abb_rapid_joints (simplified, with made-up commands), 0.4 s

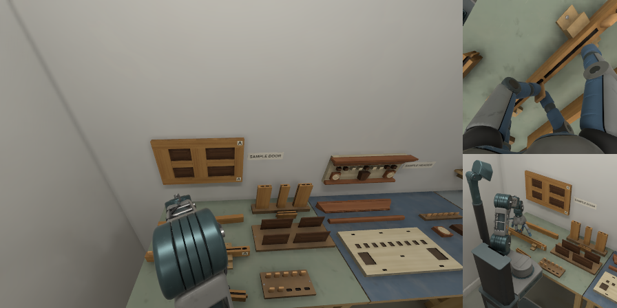R joints -93 69 20 113 2 43 22, 398 306 105, 7 0 -100, 100 -1 7, 0, tips 0 -10 155, 97 0 156, 0 9 157, -97 0 156. Torso joints 590. Base. Camera 30 159 785, 85 -5 -52, -5 -100 0
MoveAbsJ [-93.0,69.5,19.9,113.4,2.2,42.8,22.4], v10, fine, tool0;
g_MoveTo 0.2;
Set_thumb [0.0,-10.3,155.1];
Set_index [97.2,0.0,156.1];
Set_middle [0.0,8.9,156.9];
Set_ring [-97.0,0.0,155.8];
Set_torso [589.6];
Set_base [0.0,0.0,0.0];

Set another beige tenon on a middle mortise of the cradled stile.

MoveAbsJ [-92.8,69.6,21.2,114.0,2.0,40.8,22.3], v30, fine, tool0;
g_MoveTo 0.0;
Set_thumb [0.0,21.8,129.1];
Set_index [96.8,0.0,156.2];
Set_middle [0.0,-41.0,100.0];
Set_ring [-97.1,0.0,155.7];
